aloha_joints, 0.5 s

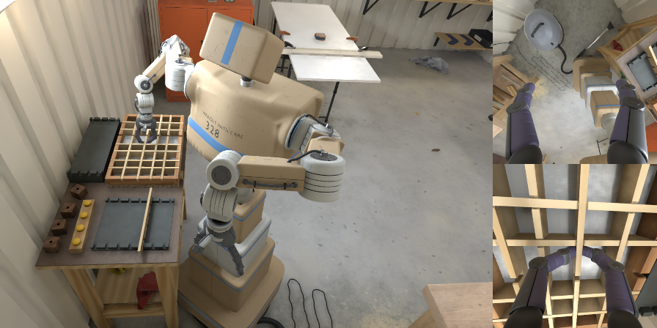R joints 97 137 -137 114 -45 -19 109, 12 -540 53, 11 -3 -99, 64 -77 9, 1, tips 0 -4 143, 0 14 145. L joints 118 24 -107 95 -83 25 -111, 403 213 335, 0 0 -100, 0 -100 0, 126, tips 0 75 146, 0 -74 147. Torso joints 628. Base. Camera 779 495 1137, -62 -37 -69, -58 81 8
[2.068, 0.411, -1.870, 1.656, -1.443, 0.441, -1.937, 1.00, 0.000, 0.075, 0.146, 0.000, -0.074, 0.147, 1.690, 2.396, -2.392, 1.984, -0.789, -0.324, 1.906, 0.01, 0.000, -0.004, 0.143, 0.000, 0.014, 0.145, 0.628, 0.000, 0.000, 0.000]

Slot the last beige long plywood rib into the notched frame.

[2.069, 0.412, -1.870, 1.656, -1.443, 0.442, -1.938, 1.00, 0.000, 0.075, 0.146, 0.000, -0.074, 0.147, 1.649, 2.357, -2.339, 2.021, -0.848, -0.322, 1.982, 0.04, 0.000, -0.007, 0.143, 0.000, 0.017, 0.145, 0.628, 0.000, 0.000, 0.000]
